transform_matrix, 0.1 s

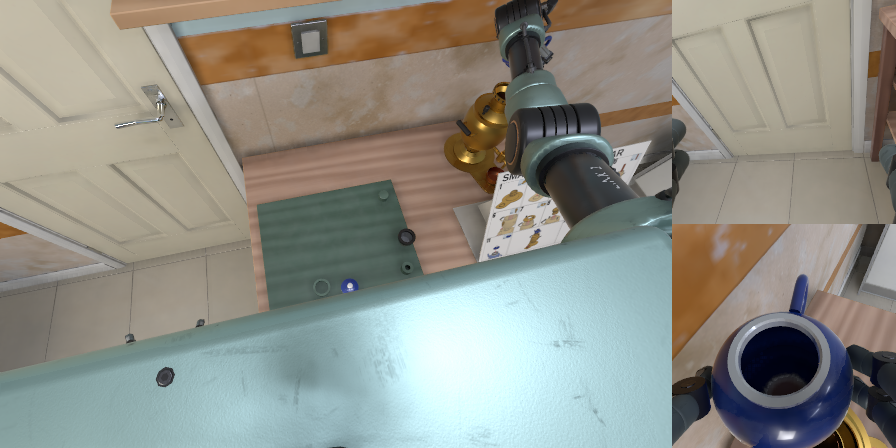R 700 -644 348, 36 -65 -66, -88 -47 -1, 82, tips 0 -52 146, 12 48 146, -12 47 147. L 251 373 104, 88 21 -42, 8 -95 -30, 126, tips 0 75 145, 12 -74 147, -12 -74 147. Base. Camera 111 -14 867, 40 -9 -91, -22 -98 0
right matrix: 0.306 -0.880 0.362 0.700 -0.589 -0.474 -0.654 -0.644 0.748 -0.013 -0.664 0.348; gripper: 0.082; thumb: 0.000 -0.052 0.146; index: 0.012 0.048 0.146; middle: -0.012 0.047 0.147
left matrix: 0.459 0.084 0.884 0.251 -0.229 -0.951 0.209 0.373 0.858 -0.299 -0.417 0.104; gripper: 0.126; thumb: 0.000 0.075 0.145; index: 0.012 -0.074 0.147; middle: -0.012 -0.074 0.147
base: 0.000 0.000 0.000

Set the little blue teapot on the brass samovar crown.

right matrix: 0.306 -0.880 0.362 0.696 -0.589 -0.474 -0.655 -0.641 0.748 -0.013 -0.664 0.348; gripper: 0.068; thumb: 0.000 -0.033 0.145; index: 0.012 0.033 0.145; middle: -0.012 0.033 0.146
left matrix: 0.458 0.084 0.885 0.251 -0.229 -0.951 0.209 0.373 0.859 -0.299 -0.417 0.103
